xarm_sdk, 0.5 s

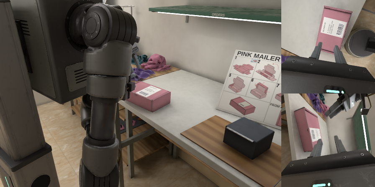R 369 -56 170, 94 29 -17, 17 2 99, 40. L 507 53 169, 17 -35 -92, -98 5 -20, 40. Base. Camera -289 -658 526, 69 59 -42, 64 -77 -2
right.set_servo_cartesian([369.1, -56.3, 170.2, 99.6, -1.5, 106.8])
right.set_gripper_position(311)
left.set_servo_cartesian([507.0, 52.9, 168.7, -167.6, -19.7, -97.2])
left.set_gripper_position(308)
base.move(0.0, 0.0, 0.0)

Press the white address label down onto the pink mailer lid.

finish()
